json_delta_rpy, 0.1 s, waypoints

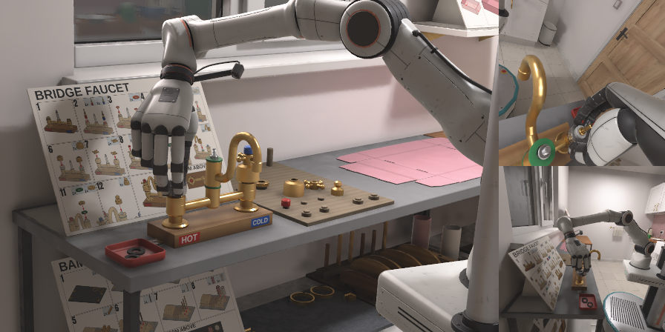R 510 436 113, -1 -1 -100, -83 55 1, 34, tips 21 36 177, 34 92 178, 9 91 178, -14 57 94, -30 56 84. Base. Camera -927 921 559, 88 -39 -26, -39 -92 4

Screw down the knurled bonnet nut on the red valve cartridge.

{"arm": {"position": {"x": 1.3, "y": -1.1, "z": -0.1}, "rotation": {"roll": 0.4, "pitch": -0.2, "yaw": -21.6}, "grip": 0.12, "thumb": {"thumb_x": 1.0, "thumb_y": 13.6, "thumb_z": -2.2}, "index": {"index_x": -1.0, "index_y": -5.6, "index_z": -1.6}, "middle": {"middle_x": 0.0, "middle_y": -5.0, "middle_z": -2.1}, "ring": {"ring_x": 0.0, "ring_y": 0.0, "ring_z": -4.0}, "little": {"little_x": 1.0, "little_y": 0.0, "little_z": -4.0}}, "base": {"forward": -0.2, "left": 0.0, "turn_left": 0.0}}
